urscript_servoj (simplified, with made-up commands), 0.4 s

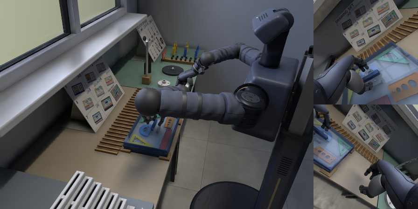R joints 75 57 -78 134 51 -77 63, 450 -150 122, 0 0 -100, 96 28 0, 20, tips 14 23 124, 15 72 126, 7 43 74, -10 40 66, -21 39 60. L joints 99 36 -115 129 42 -87 118, 474 130 77, 10 1 -99, -96 -28 -10, 40, tips 15 -19 124, 24 -75 125, 6 -74 125, -10 -41 66, -21 -39 60. Torso joints 555. Base. Camera -28 1054 816, 40 -75 -52, -87 -49 3
right: servoj([1.3099, 0.9864, -1.3554, 2.3461, 0.8957, -1.3506, 1.0960])
right: rq_move(203)
right: set_thumb([0.014, 0.023, 0.124])
right: set_index([0.015, 0.072, 0.126])
right: set_middle([0.007, 0.043, 0.074])
right: set_ring([-0.010, 0.040, 0.066])
right: set_little([-0.021, 0.039, 0.060])
left: servoj([1.7226, 0.6287, -2.0103, 2.2561, 0.7396, -1.5164, 2.0585])
left: rq_move(147)
left: set_thumb([0.015, -0.019, 0.124])
left: set_index([0.024, -0.075, 0.125])
left: set_middle([0.006, -0.074, 0.125])
left: set_ring([-0.010, -0.041, 0.066])
left: set_little([-0.021, -0.039, 0.060])
set_torso([0.555])
set_base([0.000, 0.000, 0.0000])

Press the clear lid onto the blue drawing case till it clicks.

right: servoj([1.3086, 0.9845, -1.3568, 2.3465, 0.8924, -1.3516, 1.0979])
right: rq_move(202)
right: set_thumb([0.015, 0.023, 0.124])
right: set_index([0.015, 0.072, 0.125])
right: set_middle([0.006, 0.043, 0.073])
left: servoj([1.8707, 0.8071, -1.9724, 2.3644, 0.8591, -1.5044, 1.9309])
left: rq_move(146)
set_torso([0.556])
